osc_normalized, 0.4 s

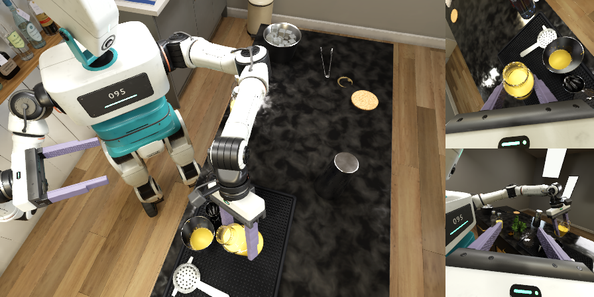R 372 -92 297, 6 98 -19, 100 -6 -3, 99. L 670 130 169, 46 -14 -88, -86 -31 -40, 65. Camera 777 64 834, -47 19 -86, 45 89 -5

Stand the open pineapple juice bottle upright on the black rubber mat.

[0.395, 0.078, -0.399, -0.154, -0.011, 0.007, -0.55, 0.117, 0.075, -0.178, -0.319, 0.054, 0.298, 0.23]
